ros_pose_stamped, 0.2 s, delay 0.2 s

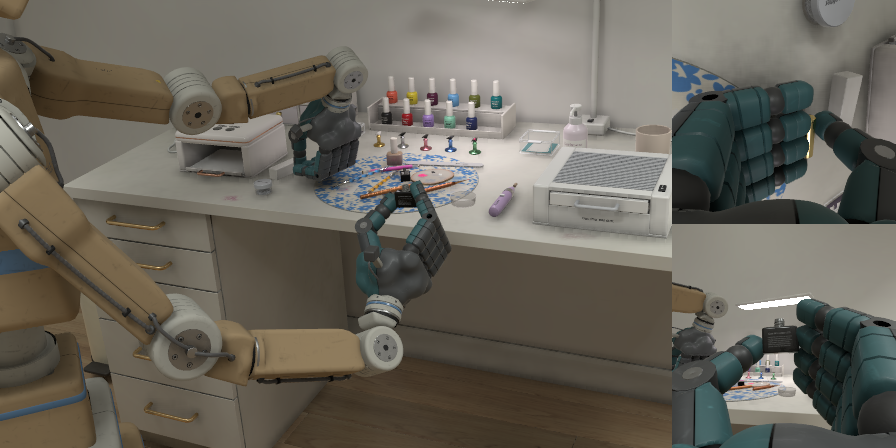R 676 -15 109, 52 61 59, 75 -66 3, 31, tips 0 -34 180, 43 23 183, 14 23 183, -14 23 183, -43 23 183. L 653 472 24, -21 39 -90, -44 79 44, 4, tips 0 45 180, 43 15 161, 14 15 161, -14 15 161, -43 15 161. Camera 142 -1369 719, 26 88 -40, 94 -32 -9
right_pose: {position: {x: 0.6756, y: -0.0149, z: 0.1092}, orientation: {x: -0.406, y: -0.197, z: -0.816, w: 0.362}}
right_gripper: {position: 0.0307}
right_thumb: {thumb_x: 0.0000, thumb_y: -0.0336, thumb_z: 0.1796}
right_index: {index_x: 0.0427, index_y: 0.0228, index_z: 0.1834}
right_middle: {middle_x: 0.0142, middle_y: 0.0229, middle_z: 0.1834}
right_ring: {ring_x: -0.0142, ring_y: 0.0228, ring_z: 0.1834}
right_little: {little_x: -0.0427, little_y: 0.0228, little_z: 0.1834}
left_pose: {position: {x: 0.6529, y: 0.4721, z: 0.0239}, orientation: {x: 0.244, y: -0.943, z: -0.218, w: 0.055}}
left_gripper: {position: 0.0041}
left_thumb: {thumb_x: 0.0000, thumb_y: 0.0445, thumb_z: 0.1799}
left_index: {index_x: 0.0427, index_y: 0.0146, index_z: 0.1612}
left_middle: {middle_x: 0.0142, middle_y: 0.0146, middle_z: 0.1613}
left_ring: {ring_x: -0.0142, ring_y: 0.0146, ring_z: 0.1612}
left_little: {little_x: -0.0427, little_y: 0.0147, little_z: 0.1612}

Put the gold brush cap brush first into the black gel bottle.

right_pose: {position: {x: 0.6759, y: -0.0149, z: 0.1091}, orientation: {x: -0.405, y: -0.194, z: -0.816, w: 0.363}}
right_gripper: {position: 0.0158}
right_thumb: {thumb_x: 0.0000, thumb_y: -0.0178, thumb_z: 0.1751}
right_index: {index_x: 0.0427, index_y: 0.0155, index_z: 0.1810}
right_middle: {middle_x: 0.0142, middle_y: 0.0127, middle_z: 0.1801}
right_ring: {ring_x: -0.0142, ring_y: 0.0155, ring_z: 0.1810}
right_little: {little_x: -0.0427, little_y: 0.0155, little_z: 0.1810}
left_pose: {position: {x: 0.6553, y: 0.4684, z: 0.0374}, orientation: {x: 0.250, y: -0.943, z: -0.214, w: 0.049}}
left_gripper: {position: 0.0000}
left_thumb: {thumb_x: 0.0000, thumb_y: 0.0354, thumb_z: 0.1790}
left_index: {index_x: 0.0427, index_y: 0.0175, index_z: 0.1594}
left_middle: {middle_x: 0.0142, middle_y: 0.0180, middle_z: 0.1584}
left_ring: {ring_x: -0.0142, ring_y: 0.0180, ring_z: 0.1584}
left_little: {little_x: -0.0427, little_y: 0.0175, little_z: 0.1594}
